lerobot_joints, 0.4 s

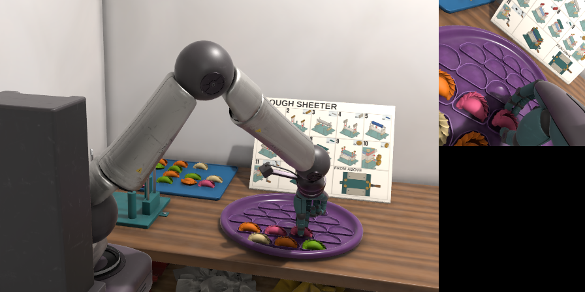R joints 83 38 32 96 23 32 -76, 410 -390 27, 1 0 -100, 100 -3 1, 27, tips 15 25 124, 24 67 125, 6 66 125, -10 41 61, -21 40 56. Torso joints 571. Base. Camera -701 -413 547, 94 20 -28, 22 -98 3
{"j1.pos": 83.4, "j2.pos": 38.0, "j3.pos": 32.4, "j4.pos": 95.6, "j5.pos": 22.9, "j6.pos": 32.3, "j7.pos": -76.1, "grip.pos": 28, "thumb_x.pos": 14.8, "thumb_y.pos": 25.1, "thumb_z.pos": 124.1, "index_x.pos": 24.1, "index_y.pos": 67.2, "index_z.pos": 125.3, "middle_x.pos": 6.5, "middle_y.pos": 66.4, "middle_z.pos": 125.4, "ring_x.pos": -9.7, "ring_y.pos": 41.0, "ring_z.pos": 61.2, "little_x.pos": -20.9, "little_y.pos": 40.1, "little_z.pos": 55.6, "t1.pos": 570.6, "forward.pos": 0.0, "left.pos": 0.0, "turn_left.pos": 0.0}

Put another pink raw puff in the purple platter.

{"j1.pos": 83.3, "j2.pos": 38.3, "j3.pos": 32.4, "j4.pos": 95.9, "j5.pos": 22.9, "j6.pos": 31.7, "j7.pos": -76.2, "grip.pos": 12, "thumb_x.pos": 16.7, "thumb_y.pos": 29.1, "thumb_z.pos": 123.1, "index_x.pos": 23.0, "index_y.pos": 65.6, "index_z.pos": 125.0, "middle_x.pos": 6.5, "middle_y.pos": 64.7, "middle_z.pos": 124.7, "ring_x.pos": -9.8, "ring_y.pos": 40.7, "ring_z.pos": 61.7, "little_x.pos": -20.7, "little_y.pos": 40.0, "little_z.pos": 55.2, "t1.pos": 570.6, "forward.pos": -0.1, "left.pos": -0.2, "turn_left.pos": 0.0}
